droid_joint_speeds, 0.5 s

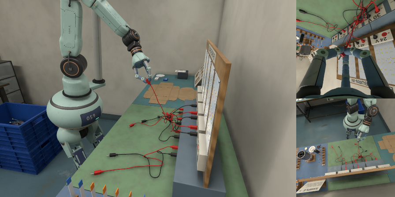R joints -39 -1 133 -68 42 55, 390 137 298, 60 -23 -77, 69 64 35, 4, tips 0 -12 146, 3 2 142, -12 7 146. Torso joints 283. Base. Camera 860 -543 556, -52 75 -40, 82 57 -1

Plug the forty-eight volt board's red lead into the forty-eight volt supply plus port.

[-0.02, 0.11, -0.28, 0.48, 0.29, -0.49, 0.99, 0.000, 0.004, -0.005, -0.005, -0.003, -0.003, 0.008, -0.004, -0.008, 0.000, 0.000, 0.000, 0.000]
